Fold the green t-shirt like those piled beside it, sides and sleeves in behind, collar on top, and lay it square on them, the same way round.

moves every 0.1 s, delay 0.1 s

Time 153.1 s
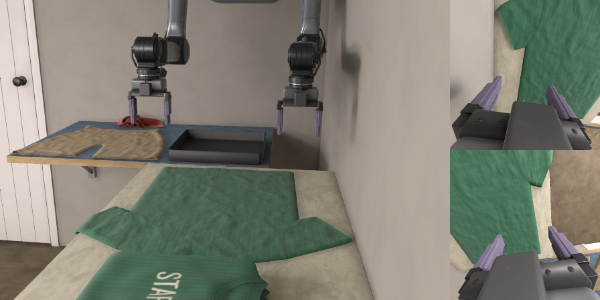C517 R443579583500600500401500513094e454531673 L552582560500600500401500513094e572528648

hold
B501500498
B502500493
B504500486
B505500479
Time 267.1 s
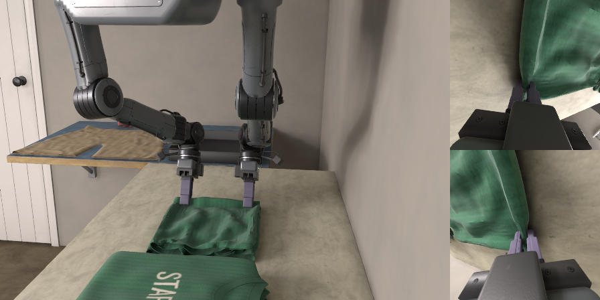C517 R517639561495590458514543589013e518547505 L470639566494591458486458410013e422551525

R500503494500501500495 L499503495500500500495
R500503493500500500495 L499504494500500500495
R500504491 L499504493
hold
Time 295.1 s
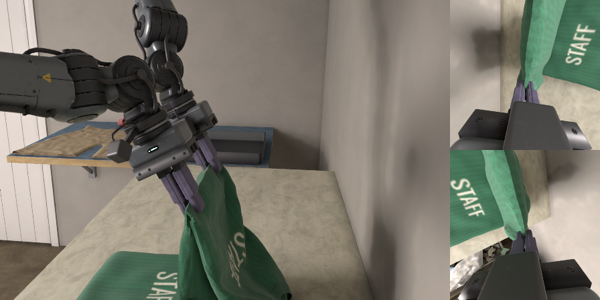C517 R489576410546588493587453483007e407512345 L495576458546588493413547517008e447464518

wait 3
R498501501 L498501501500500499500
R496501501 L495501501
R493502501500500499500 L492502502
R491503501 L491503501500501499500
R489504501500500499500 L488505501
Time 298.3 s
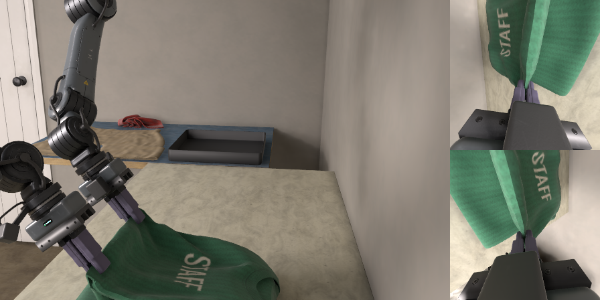C517 R448606416560580491578440485007e407515353 L455606464560580491422560515008e419496529

R492508500500501499500 L493508501500500499500e490508499
R495505501 L495506501e492506499
R496504501500500499500 L496504501500500499500e493505499
L498502501
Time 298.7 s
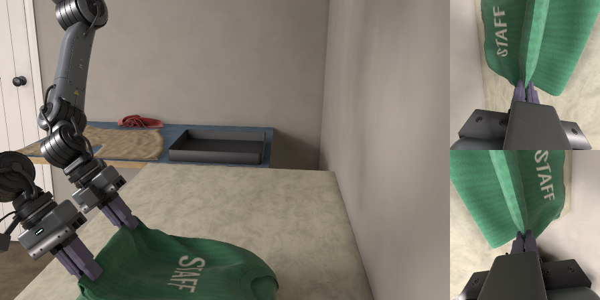C517 R445609417560579491578439485007e405516355 L451610464561579491422561515008e414500529

hold
hold
hold
hold
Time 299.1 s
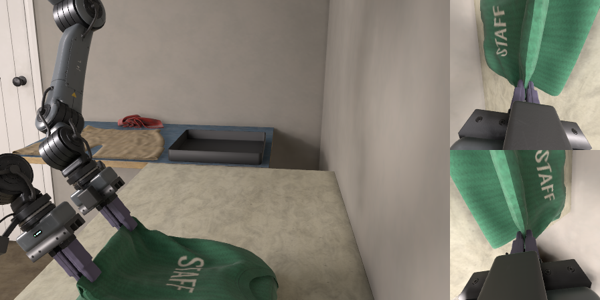C517 R444610417561579491577438485007e405516356 L451610464561579491423562515008e413501529

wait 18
R498501500 L498501500500500499500
R496501500500500499500 L496501500e493504501
R494502500 L494502501500500499500e490506502
R492503501500500498500 L492503502499500498500e490506501
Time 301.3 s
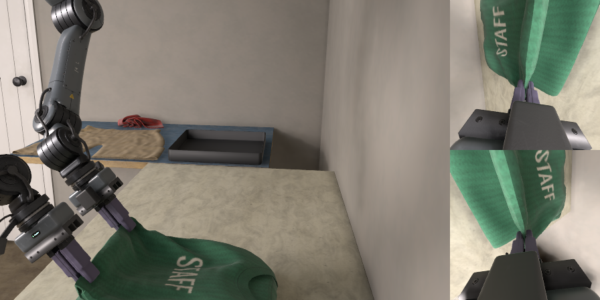C517 R443610417562578491577438485007e404516357 L449611464562578491423562515008e411502529

R491504501 L491503501499500497500e490506499
R489505502500500498500 L489504501e489506497
R490505501499500497500 L490505501500500498500e489507497
R490506501 L490506501500500497500e488508496
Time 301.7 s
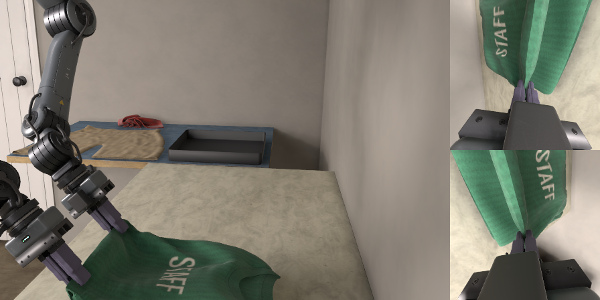C517 R439612417564576491575435486007e401517360 L445612465564576491425565514008e406505528

R490507501500500498500 L489507502500500497500e488509495
R490507501500500497500 L490507501500500497500e487508495
R490507502 L491508502500500497500e487508494
R491508501500500498500 L491508501e487507494
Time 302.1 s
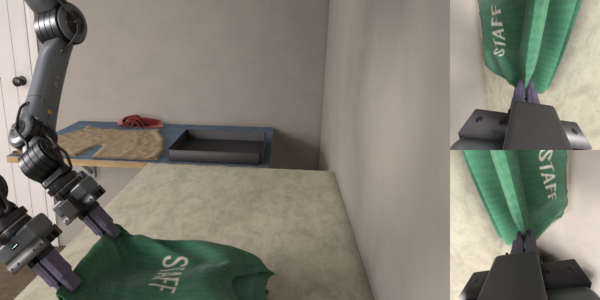C517 R435615418566574491573433486007e398519363 L441615465567574491427567514008e402508527

R493509500499500497500 L493509500499500498500e486507493
R493510501 L493510501499500497500e486508492
R495509501500500498500 L494509501e488507492
R496507500 L496507500500500498500e489506494
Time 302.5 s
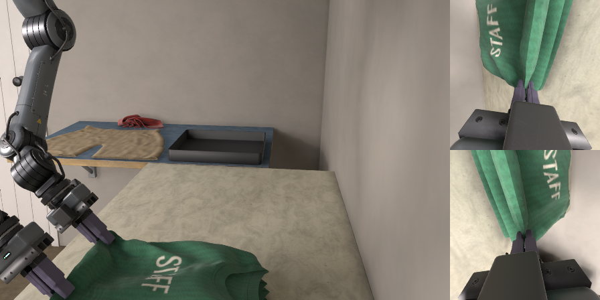C517 R432619418569572490571431486007e394519368 L438620466569572490429570514008e396511523

R497506500500500499500 L498505500e492504494
R498504501 L498504500500500499500
hold
R500501499 L499501500
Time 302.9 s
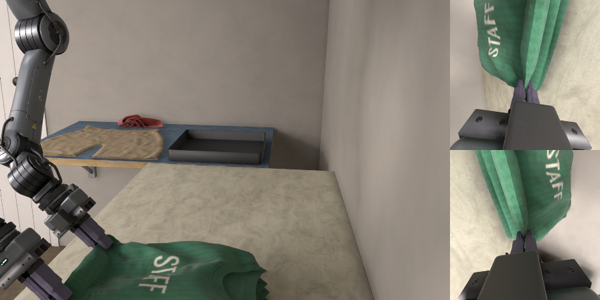C517 R431622418570571490570430486007e392520372 L437622466570571490431571513008e392513521

hold
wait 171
R500500500500500500511 L500500500500500500511
hold
hold
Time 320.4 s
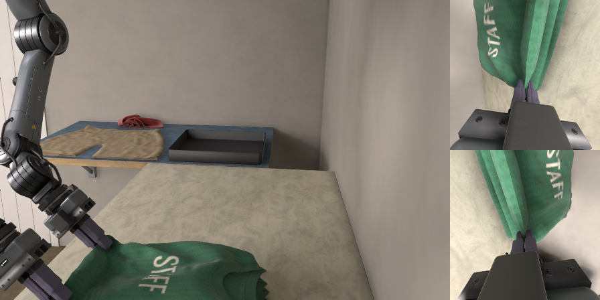C517 R431622418570571490570430487007e392520372 L437622466570571490430571513008e392513521

hold
hold
hold
R500500500500500499516 L500500500500500500515
R500499500 L500499500
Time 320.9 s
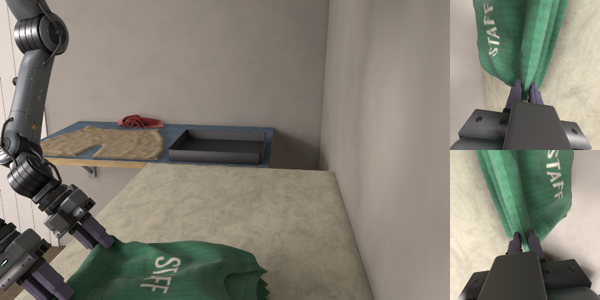C517 R431622418570571490570429486025e392520372 L437622466570571490431571513025e392513521

R499498501 L500498500
R500498500
L500499500
R499498500 L499498500
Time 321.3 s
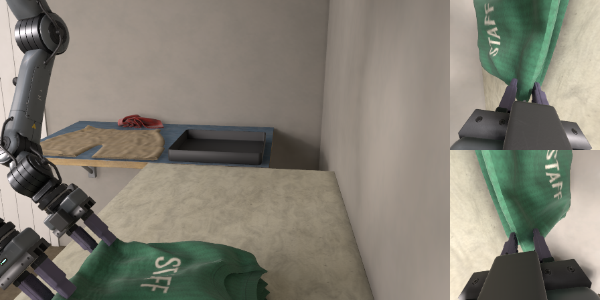C517 R431621418570570490569429486034e392520372 L437621466570571490431571513034e393513521

R497497501 L497497501
R494497501 L494496501
R492496501 L492496501
R490494501 L490494501
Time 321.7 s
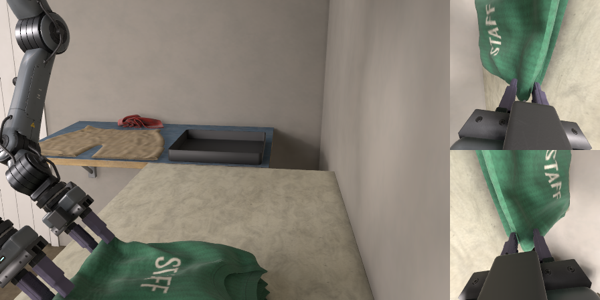C517 R429620418570570490569429487034e392520371 L436620466570571490431571513034e392513522

R489492501 L488492502
R487491502 L486491502e489500509
R485490503 L485490502e488501509
R484490502 L485490502
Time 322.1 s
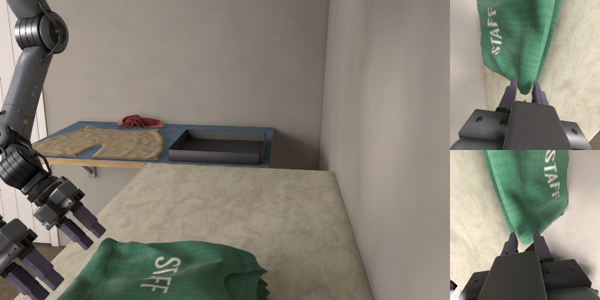C517 R424616419570570490569429487034e389520370 L430616467570571490430571513034e389512527

R486490502500500501509 L486490502500500500510
R487488502500500504500 L488488502501500504500
R489486501501500508518 L490486502501500508519
R495484499501500510500 L496484502501499510500
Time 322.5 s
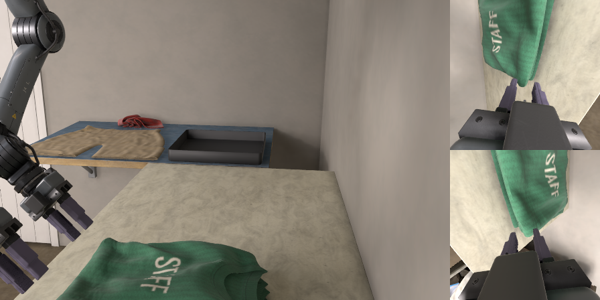C517 R417611420567574491573433486035e390519366 L424611468567574491427567514034e389510533

R500484498501499510521e518496478 L500484501501499510528
R504484498501499510500 L504484501501500510500
R508484497501499509508 L508484501501500510513
R511484496501500509500 L512484500501499510500
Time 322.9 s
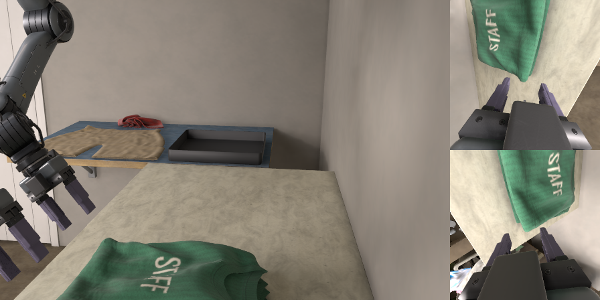C517 R417605419556582492581443486062e395518358 L423605468556582492419557514062e391506539

R514484495501500509509 L514484500501499509508
R516484495501499509500 L516484500501500509500
R517485496501499509507 L518485500501500509508
R519486496501500508500 L520486499501499509500
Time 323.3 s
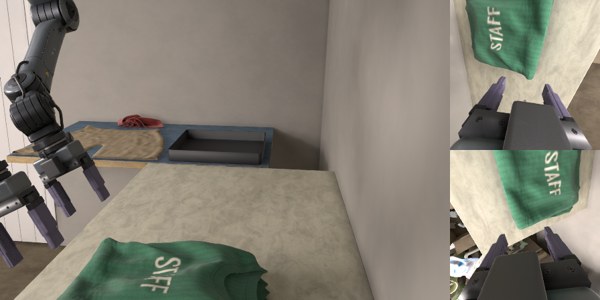C517 R424597417542590494589457486085e402513345 L431597468543590494411543514085e392500547

R519487495501500508507 L519487499501499508506
R519487495501499508500 L519488499501500508500
R519488496501499507500 L520488499501500508500e496510488
R520489496501499507500 L520489499501500507500
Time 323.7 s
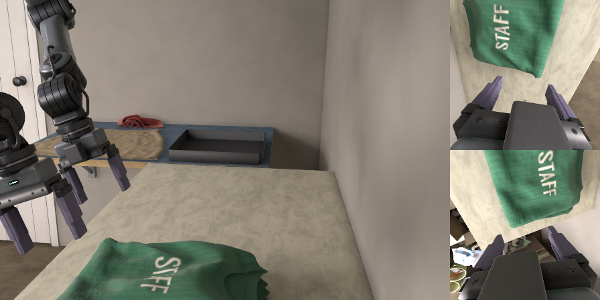C517 R431591415532595495594467486093e399511338 L438591468533594496407533514093e389502546

R519490497501500506500 L519490499501500507500
R517491496501500506500 L516492499501500507500
R517492496501500505500 L516493499501500506500
R516493497501500505500 L515493499501500505500
